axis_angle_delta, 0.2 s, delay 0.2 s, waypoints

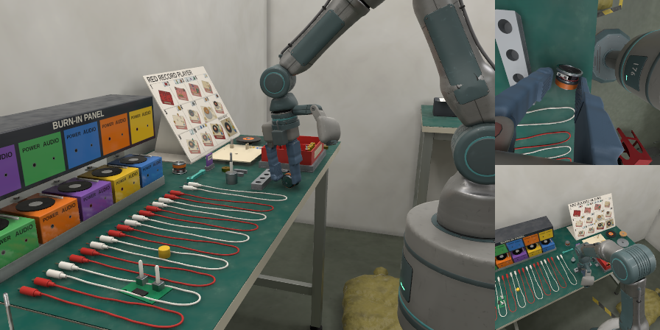R 443 -58 31, -17 -4 -98, -92 35 15, 42. Base. Camera 272 995 382, 26 -92 -29, -96 -27 -1

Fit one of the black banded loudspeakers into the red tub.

position: 0.0 0.0 0.4; rotation: 0.56 0.83 0.04 0.6; gripper: 0.0
